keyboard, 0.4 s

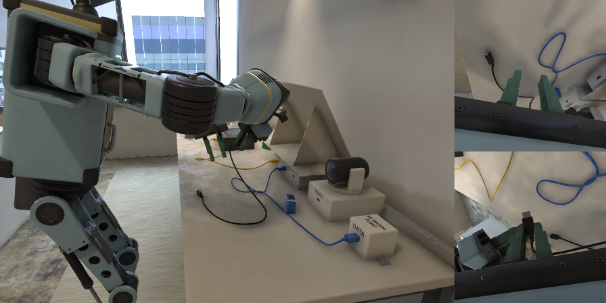R 41 259 860, -39 81 44, 45 58 -68, 15. L -33 306 885, 28 91 -29, 94 -20 27, 30. Base. Camera 417, 0 31 95, 100 1 0

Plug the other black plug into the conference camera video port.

R> x15 L> a57 f17 s37 i6 q14 j14
